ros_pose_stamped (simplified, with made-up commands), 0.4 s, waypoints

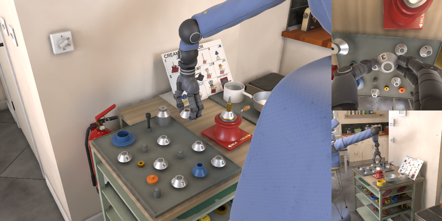R 728 10 167, 1 0 -100, -98 -20 -1, 53, tips 0 -38 177, 15 37 178, -15 38 178. Base. Camera -289 521 849, 80 -33 -51, -39 -92 -3
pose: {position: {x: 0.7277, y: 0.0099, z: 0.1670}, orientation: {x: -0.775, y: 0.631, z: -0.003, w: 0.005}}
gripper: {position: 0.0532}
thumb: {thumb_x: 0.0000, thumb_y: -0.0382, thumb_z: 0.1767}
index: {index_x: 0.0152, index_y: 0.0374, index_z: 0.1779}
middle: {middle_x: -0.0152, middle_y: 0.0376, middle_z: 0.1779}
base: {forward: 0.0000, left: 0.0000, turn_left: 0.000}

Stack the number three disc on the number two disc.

pose: {position: {x: 0.7106, y: -0.1311, z: 0.2278}, orientation: {x: -0.775, y: 0.632, z: -0.002, w: 0.000}}
gripper: {position: 0.0386}
thumb: {thumb_x: 0.0000, thumb_y: -0.0329, thumb_z: 0.1759}
index: {index_x: 0.0152, index_y: 0.0334, index_z: 0.1773}
middle: {middle_x: -0.0152, middle_y: 0.0342, middle_z: 0.1772}
